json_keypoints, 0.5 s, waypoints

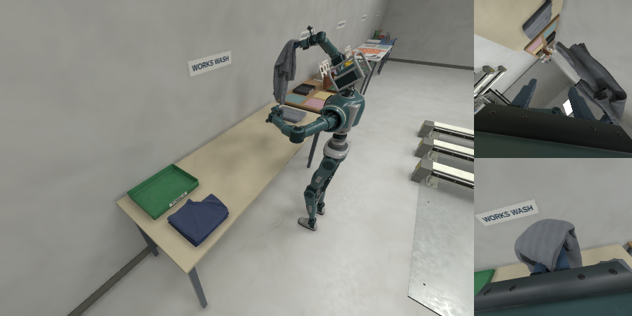R 519 -97 822, 94 -2 -35, -2 -100 0, 10. L 438 160 420, 18 -98 -13, 57 0 82, 63. Base. Camera -185 1534 1110, 48 -61 -62, -80 -61 -2
{"right": {"points": [406.5, -94.4, 864.0, 519.2, -81.9, 822.1, 518.5, -112.1, 822.1]}, "left": {"points": [416.4, 277.6, 435.6, 461.3, 160.3, 454.7, 414.3, 160.6, 386.2]}, "base": [0.0, 0.0, 0.000]}

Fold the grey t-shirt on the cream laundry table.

{"right": {"points": [406.0, -94.4, 864.1, 518.8, -84.2, 822.4, 518.3, -109.7, 822.5]}, "left": {"points": [432.5, 206.1, 400.3, 498.1, 98.4, 419.6, 430.3, 82.5, 369.0]}, "base": [0.0, 0.1, 0.000]}
